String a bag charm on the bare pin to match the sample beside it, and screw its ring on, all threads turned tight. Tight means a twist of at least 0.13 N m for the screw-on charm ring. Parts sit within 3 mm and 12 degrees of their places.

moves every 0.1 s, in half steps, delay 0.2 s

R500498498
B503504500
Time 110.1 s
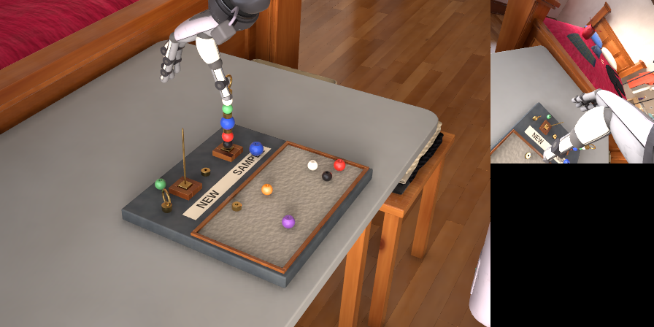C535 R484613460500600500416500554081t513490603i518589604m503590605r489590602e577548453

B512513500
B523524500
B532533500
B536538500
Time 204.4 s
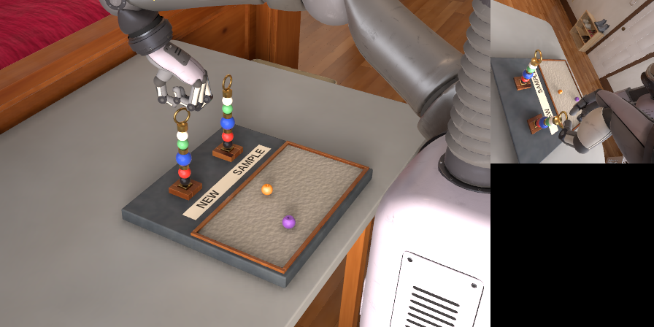C535 R477636483486599498598514516004t515527591i515552592m506536562r492534555e531578463

R502498502500358500500
R502504502500358500500
R500510500500362500500
R500516500500378500500
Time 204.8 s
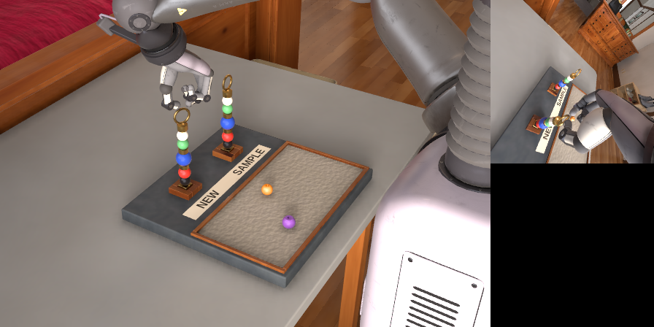C535 R477636483491599489560514579004t515527591i515552592m506536562r492534555e541572466

R498516498500404500500
R500512498500466500500
R500504496500530500500
R500500496500590500500
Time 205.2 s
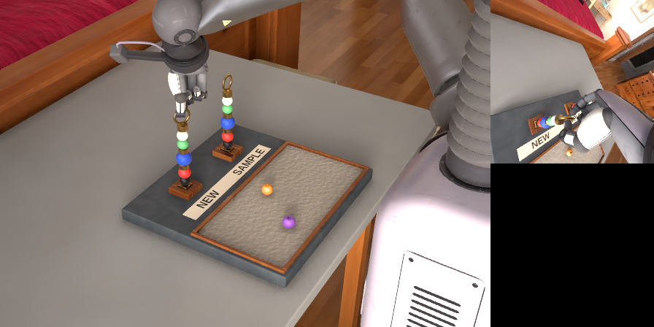C535 R478639483499599486505514599004t515527591i515552592m506536562r492534555e551573470

R500498494500622500500
R500500494500638498500
R501500492500640498500
R498500494500642498500
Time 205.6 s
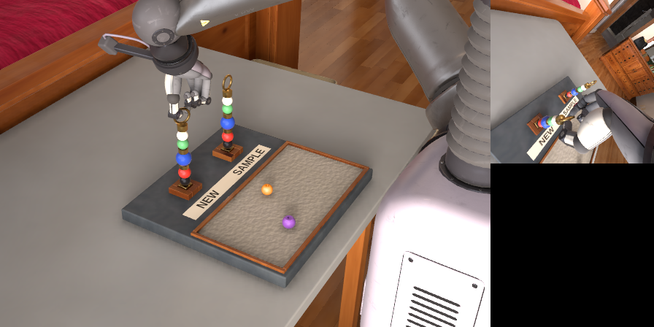C535 R478639483490599489563515576005t514527591i515552592m506536562r492534555e540574466

R498498494500642500500
R496498494500642500500t501500499
R496498494500640500500
R496498496500640500500
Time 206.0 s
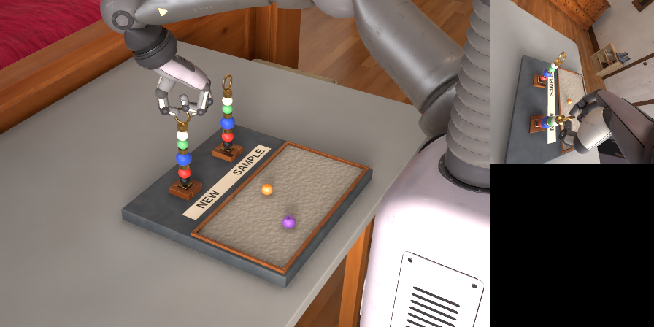C535 R477639483486599499599514501005t514527591i515552592m506536562r492534555e530579463

R496498498500640500500i500499499
R498498498500642498500
R498498498500642498500
R498498500500642498500e565500539
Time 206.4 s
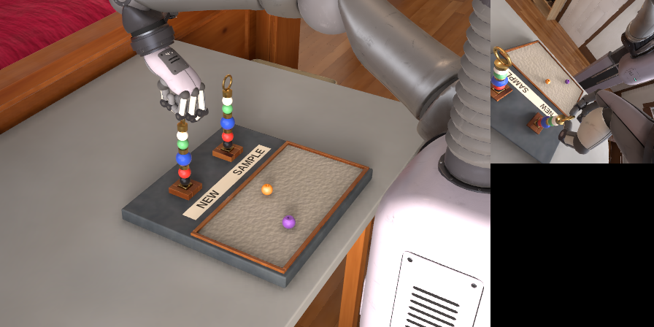C535 R476639483490599511565514426005t514527590i515552591m506536562r492534555e530584465

R498498500500640500500t501501500e583500546
R498498500500624500500
R498496500500600500500
R500496498500562500500
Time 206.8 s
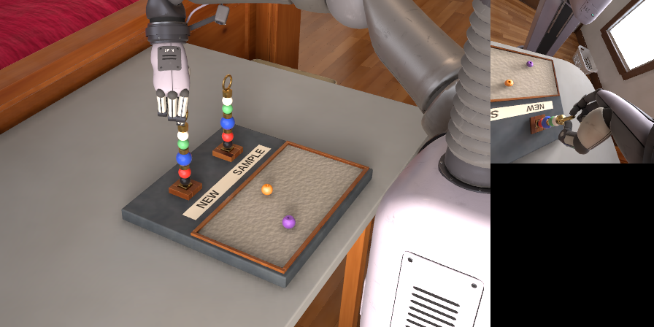C535 R476639483502599514488514402005t514527590i515552591m506536562r492534555e542584472

R500498496500530502500
R500498498t501501501
R500498498i500500501
R500498498500500500500
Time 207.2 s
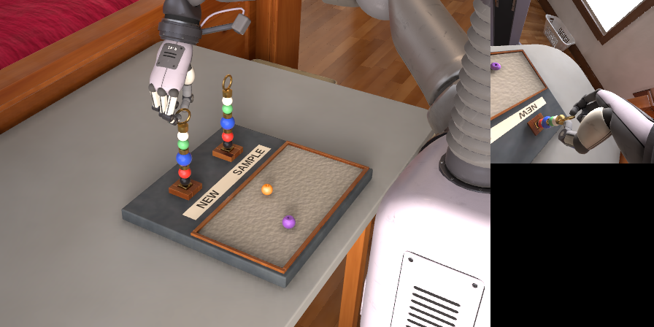C535 R476639483505599513461514409004t515527590i515552591m506536562r492534555e548583474

hold
R500498498500486500500
R500494498500458500500
R502490496500424500500i500500499
R502484494500392498500t500500499
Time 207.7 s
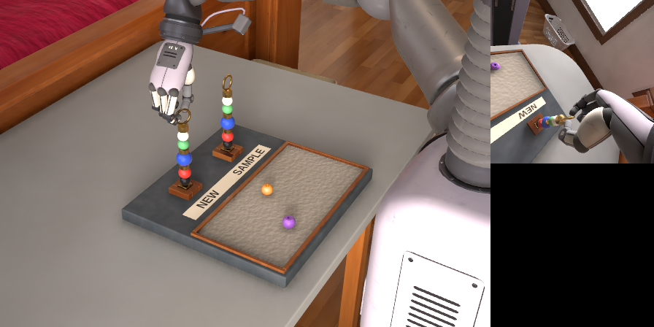C535 R476639483505599513465514407004t515527591i515552592m506536562r492534555e546583473

R502482494502372500500
R502484494502362500500
R504488496500358500500
R506492496500358498500
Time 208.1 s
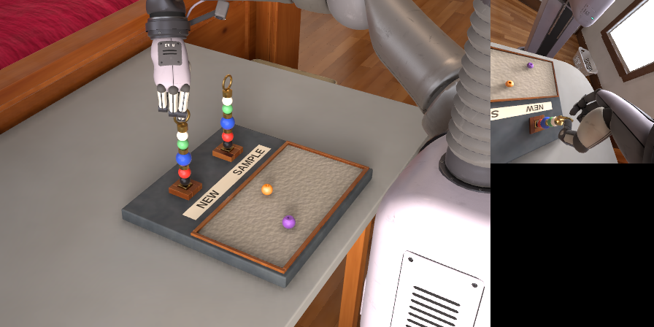C535 R476637483496599514529514405004t515528590i515552591m506536562r492534555e534585468

R504496498500358498500e480476474
R504496498500358500500e497456480
R504496498500358500500e513444483
R504498500500358500500
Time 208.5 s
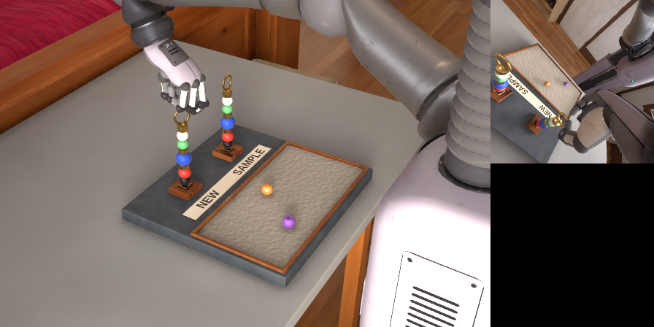C535 R477636483487599506591514461004t515528590i515552591m506536562r492534555e529582464

R504498502500358500500
R502498502500358500500
R502500502500358500500
R500506500502358500500
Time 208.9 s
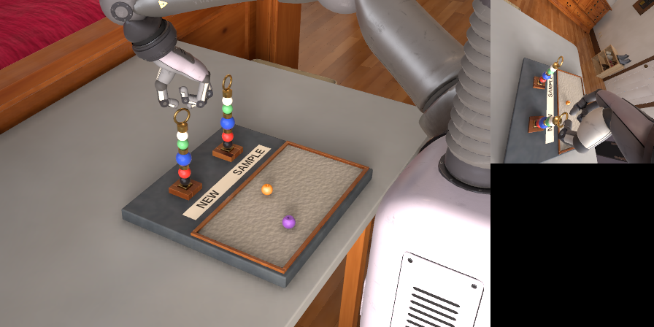C535 R477636483487599494588514545004t515528590i515552591m506536562r492534555e536574464

R500512500502368500500
R498518500500384500500
R500516498500428500500
R500510498500492500500
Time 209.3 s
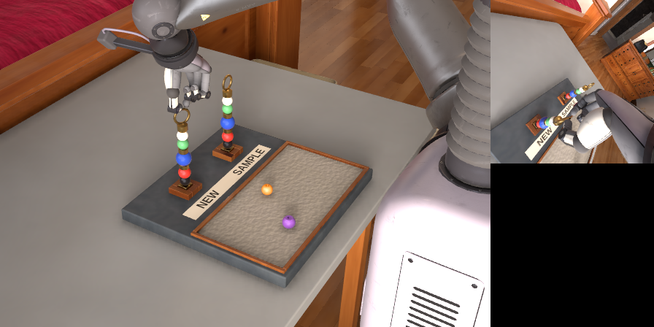C535 R478637483496599487525514596004t515528590i515552591m506536562r492534555e549572469

R500502496500558500500
R500500494500604500500
R500498494500630500500
R500498494500640498500
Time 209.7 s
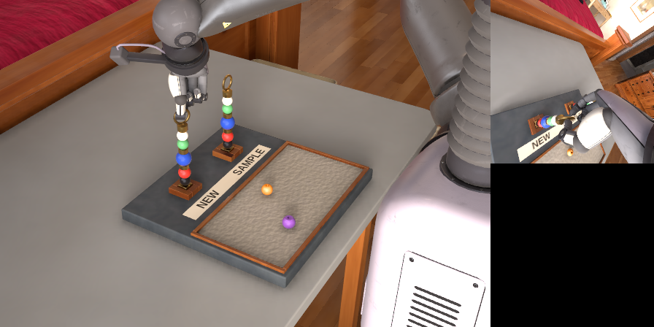C535 R478639483496599486525514596004t515527590i515552591m506536562r492534555e545572468

R498498494500642498500
R499498492500640498500
R499498492500640500500
R498500494500642500500
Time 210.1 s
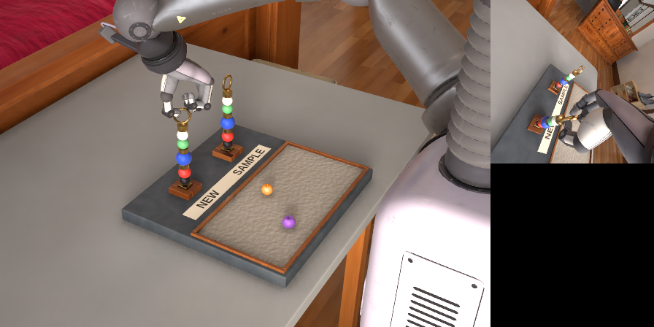C535 R477639483487599493588514545005t514527590i515552591m506536562r492534555e533577464

R498500496500642500500i500499500
R496498496500642500500i500499501
R496498498500640500500t500500501
R496498500500642498500
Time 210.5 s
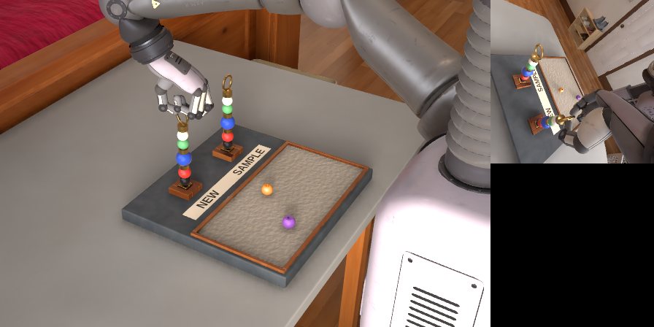C535 R477639482487599505591514461004t514527590i515552591m506536562r492534555e529583464

R498500500500642498500
R498500500500642498500e577502544
R498498500500634500500t501500500
R498496500500616500500
